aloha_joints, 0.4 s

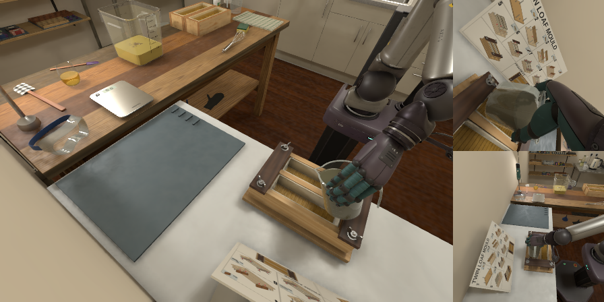R joints -15 11 -2 106 -44 34 31, 551 35 203, 4 -38 -92, 100 9 0, 84, tips 18 -3 125, 21 97 126, 4 96 126, -13 95 121, -28 91 108. Torso joints 661. Base. Camera 946 -46 625, -55 -35 -76, -59 81 5
[-0.262, 0.196, -0.030, 1.849, -0.763, 0.588, 0.548, 0.88, 0.018, -0.003, 0.125, 0.021, 0.097, 0.126, 0.004, 0.096, 0.126, -0.013, 0.095, 0.121, -0.028, 0.091, 0.108, 0.661, 0.000, 0.000, 0.000]

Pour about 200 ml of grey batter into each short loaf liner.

[-0.152, 0.187, 0.007, 1.863, -0.534, 0.495, 0.390, 0.72, 0.017, 0.045, 0.123, 0.020, 0.070, 0.127, 0.004, 0.076, 0.124, -0.012, 0.089, 0.122, -0.027, 0.091, 0.108, 0.662, 0.000, 0.000, -0.001]
